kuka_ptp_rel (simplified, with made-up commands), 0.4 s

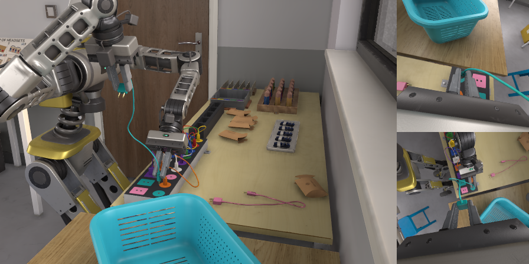R joints 102 80 -58 110 -53 115 -39, 303 -322 1106, 3 34 -94, 100 -7 0, 22. L joints 88 -6 -107 83 -85 25 -6, 365 -255 844, -2 -73 -68, -100 3 0, 11. Torso joints 334. Base. Camera 699 -1176 1320, -22 91 -34, 97 23 0

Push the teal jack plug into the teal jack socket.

R: GRIP(0.0)
L: PTP_REL {A1 -0.72, A2 -0.41, A3 -0.24, A4 -0.80, A5 -0.09, A6 -0.21, A7 -0.50}
L: GRIP(0.0)
